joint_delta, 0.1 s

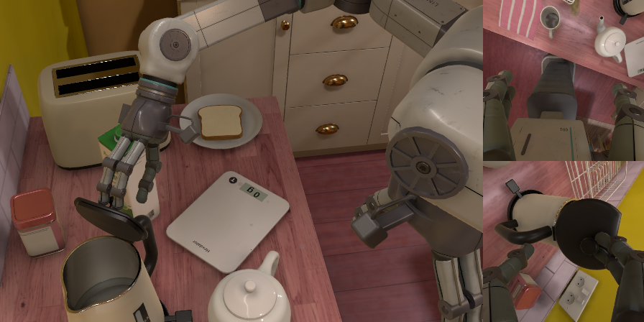R joints -34 101 30 89 -48 50 129, 591 -435 1184, 52 46 -72, 54 47 70, 81, tips 0 -49 145, 12 49 147, -12 50 147. L joints 136 11 -103 75 -48 98 -28, 412 -56 1379, 0 0 -100, 0 -100 0, 126, tips 0 75 145, 12 -74 147, -12 -74 147. Torso joints 344. Camera 683 135 1834, -31 -62 -72, -90 44 1

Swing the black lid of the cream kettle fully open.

R513486497503486513503499t500501499i500499500m500499500
